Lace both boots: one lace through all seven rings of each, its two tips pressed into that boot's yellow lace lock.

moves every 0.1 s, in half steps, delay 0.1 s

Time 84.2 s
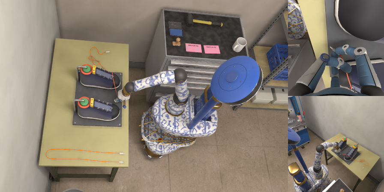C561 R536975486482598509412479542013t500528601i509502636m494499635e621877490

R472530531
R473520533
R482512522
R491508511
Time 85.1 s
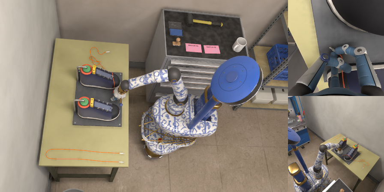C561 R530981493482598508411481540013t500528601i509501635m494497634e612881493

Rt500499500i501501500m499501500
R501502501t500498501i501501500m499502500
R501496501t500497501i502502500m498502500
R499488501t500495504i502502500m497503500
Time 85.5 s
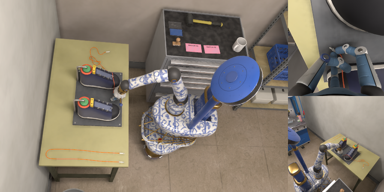C561 R530981493482598508411481540014t500527601i511501635m493497634e612881493

R496476501499500499500t500482518i505506499m494507499
R493470504499500496500t500473523i507508498m492509498
R484474506498500491500t500471522i505506499m493508499
R476482509495500488500t500475514i502503499m496505499
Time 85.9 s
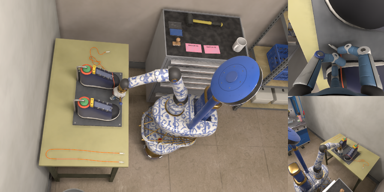C561 R529977493484598508410482540010t500511617i515506634m488503633e613881493

R477490508495500488500t500483508i499500499
R484494506495500491500t500490504
R493498504t500495502m500501500
Rt500497501i499500500
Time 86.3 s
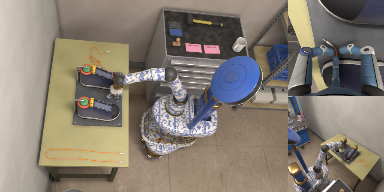C561 R525974495492600504409491541017t500485631i516509633m485508632e606884495

hold
hold
Rt500505504
Rt500511505
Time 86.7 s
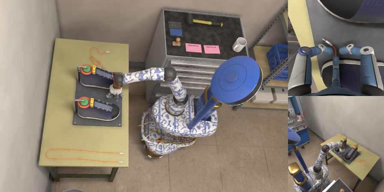C561 R525974495492600504409491541019t500483632i515509633m485509632e606884495

Rt500517496
Rt500522486
Rt500521485
Rt500519483
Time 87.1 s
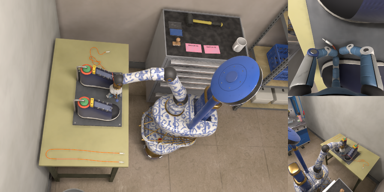C561 R525974495492600504409491541007t500500630i515509633m485509632e606884495

Rt500517482
Rt500515481
hold
hold
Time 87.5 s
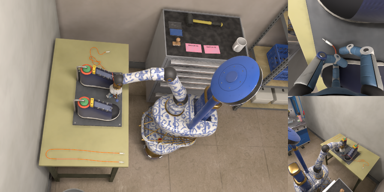C561 R525974495492600504409491541022t500523608i515509633m485509632e606884495

R504504496500508500500t500502498
R510510493500516500500
R517516492500524500500
R519522491500528500500t500500501
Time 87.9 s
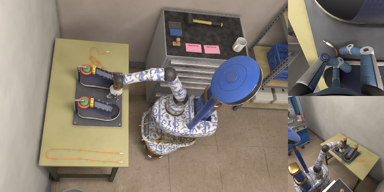C561 R526975494492600504412491546026t500528602i515509633m485509632e606884494

R514524492500522500500
R507522496500512500500
R504516499
R501510499t500500498
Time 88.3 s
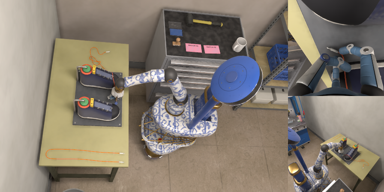C561 R529980493493600505420491560026t500528603i515509633m485509632e607883493

R500506500
Rt500500498
hold
hold
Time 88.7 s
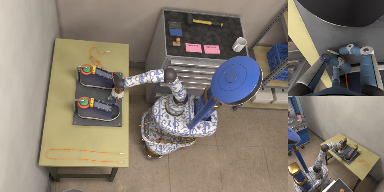C561 R529982493493600505420491560026t500528600i515509633m485509632e606884493

Rt500500501i492496502m508496502
Ri491495500m509495500
Rt500500502i491495499m509495499
Ri490494496m510494496
Ri489494495m511494495
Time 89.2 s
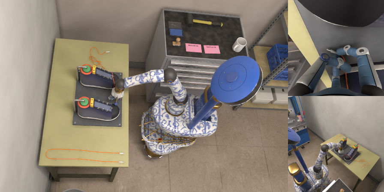C561 R529981493493600505420491560016t500528602i509505634m491505634e606884493

Rt500500499m511495495
Rt500500498i489498495m511497495
Rm511499494
hold
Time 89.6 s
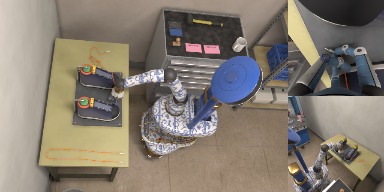C561 R529981493493600505420491560013t500528601i508501634m492501634e606884493

hold
R500492500
R500480500500494500500
R499460501497476503500
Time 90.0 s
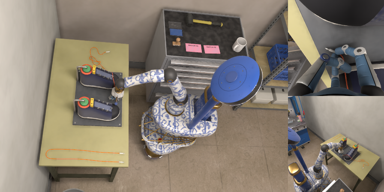C561 R529980493493600505420491559013t500528600i508501635m492501635e607884493

R497444503496454504500
R494436505494432508500
R493432507492416512500
R493430507492408515500
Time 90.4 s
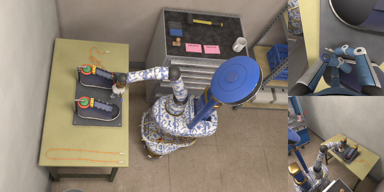C561 R528968493487599498403488523013t500528601i508501635m492501635e612881495

R493432507495406518500
R490434509499408523500
R491440514500408527500
R489450526502408528500
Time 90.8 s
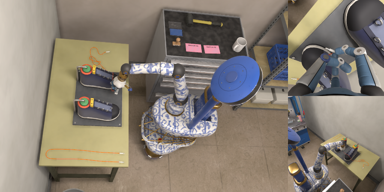C561 R526953495478596484414473456013t500528600i508501635m492501635e619879499

R486462540504410531500
R482472552506410536500
R482480557508414539500
R482488560508424539500
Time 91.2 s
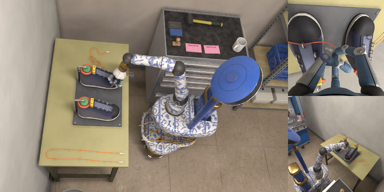C561 R523945504471591470469461413013t500528601i508501635m492501635e620879504

R482494560508438533500
R480506559506460521500
R482516554502480511500
R488518541500492506500
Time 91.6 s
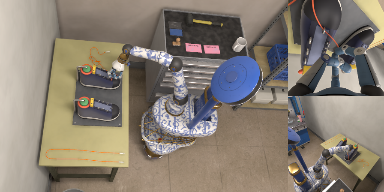C561 R518944516466586462513464408013t500528600i508501635m492501635e617882513

R493514525
R497506511
R498502504
hold
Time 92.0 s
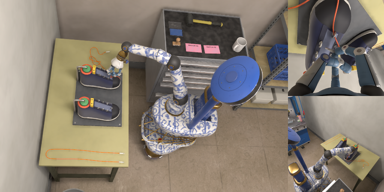C561 R517947521466585461516464408013t500528600i508501635m492501635e614884517

hold
hold
R497502500503502500500
R494506500
R490510501501504499500
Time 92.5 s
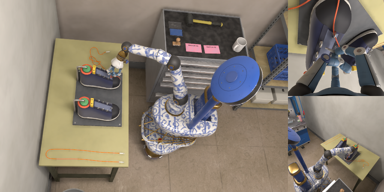C561 R517947521465586462515465408013t500528601i508501635m492501635e614884517

R487514504500508497500
R488514505503508497500
R493514510507504499500
R494512511511502498500
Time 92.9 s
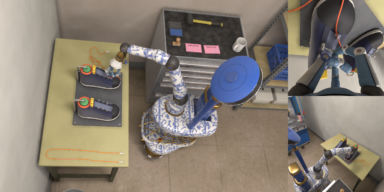C561 R514950522465587465510466407013t500528600i508501635m492501635e612885517

R495508513513502496500
R498508515513502496500
R498508515516502496500
R497506514516502496500
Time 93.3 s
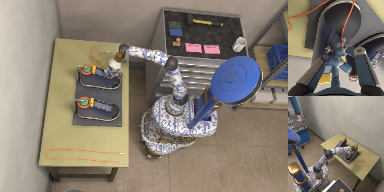C561 R513952525467590473508474404013t500528601i508501635m492501635e610886516

R498504513514502498500
R498504510510500499500
R500502506
R500502503501500499500
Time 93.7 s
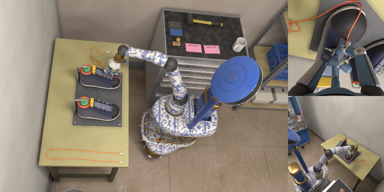C561 R513954528468593482507484402013t500528600i508501635m492501635e609886514

R500502503
hold
hold
hold
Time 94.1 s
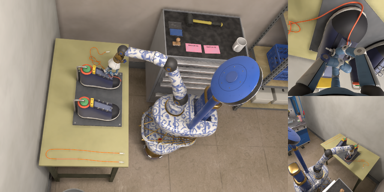C561 R513954528469593483507484401013t500528600i508502635m492502635e609886514

Ri493499496m507499496
Rt500499501
hold
hold
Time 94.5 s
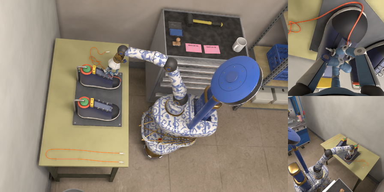C561 R513954528469593483507484401013t500527601i508502635m492503635e609886514

Ri502501500m498501500
hold
Rt500500499i504502502m496502502
hold
Ri503502502m496502502
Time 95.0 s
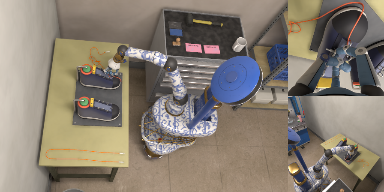C561 R513954529469593483507484401016t500527601i510504636m490504636e609886514

Rt500500499i503502502m497502502
Rt500500498i503503502m497503502
Rt500499500i503503502m497503502
Rt500499500i503503502m497504502
Rt500499500i503503502
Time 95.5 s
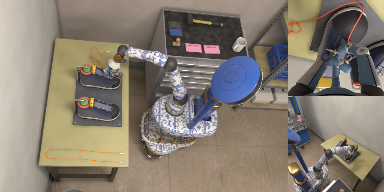C561 R513954529469593483507484402022t500527599i514507639m487507638e609886515

Rt500500499i504502502m497503502
Rt500500499i504502502
R500500500t500491514i489494492m509494494
R503496500t500464532i492496491m506496492
R507490499t500461530i498500492m500500493
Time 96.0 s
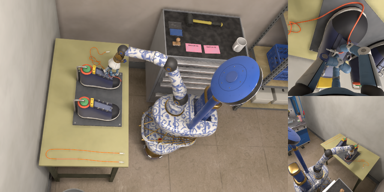C561 R513954529469593483507484402023t500525602i517509640m487508638e609886514

R511480500500504500500m494503498
R514476501499510499500t500481509i504503499m496504499
R513478502492526497500
R511482503485546495500t500496501
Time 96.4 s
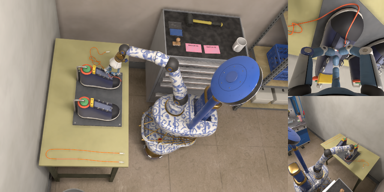C561 R515950529468593483503484401014t500486631i514508632m486508632e611884513

R507488505478564493500
R503492503471578492500
R501496504468584492500
R503496506465584491500
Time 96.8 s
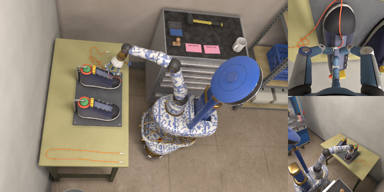C561 R517947529465592483459469414018t500483633i515509633m485508632e614882511

R503496506465584491500
R501498507465584491500
R500502506464582490500
R500504506462582491500
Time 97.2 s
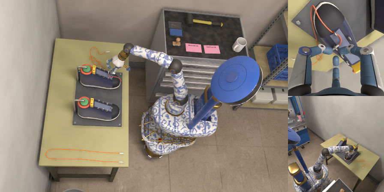C561 R517947531460590483416456467018t500483632i515509633m485508632e616881509

R498504504459582491500
R501502504459582491500
R500504506459580491500
R501504504458580490500
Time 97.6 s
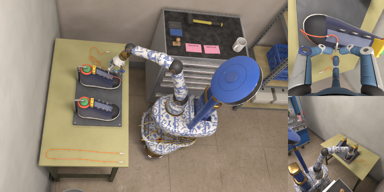C561 R517947532455588483414463535018t500483632i515509633m485508632e617881507

R500504506457580491500
R500504506457578491500
R500504506457574491500
R500502506459568491500
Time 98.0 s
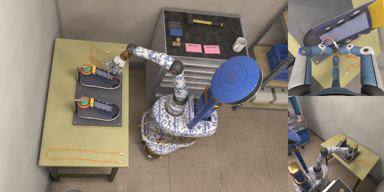C561 R516948533450585482450489586018t500483632i515509633m485508632e617880506

R500502503469552493500
R499502501480532496500
R500500503490516498500
R501500501
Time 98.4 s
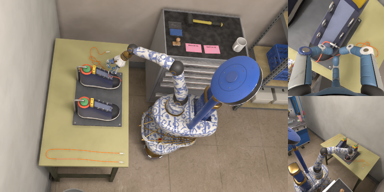C561 R516949534447583482487513598018t500483632i515509633m485508632e618880505

hold
hold
Rt500505504
Rt500511505
Rt500517496
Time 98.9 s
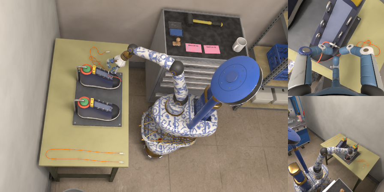C561 R516949534447583482489514598018t500483633i515509633m485508632e618880505

Rt500522486
Rt500521485
Rt500519483
Rt500517482
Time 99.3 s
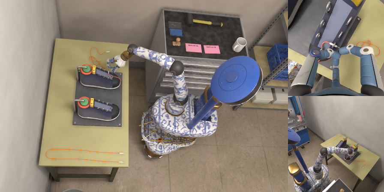C561 R516949534447583482489514598011t500507625i515509633m485508632e618880505

Rt500515481
Rt500510487
hold
hold
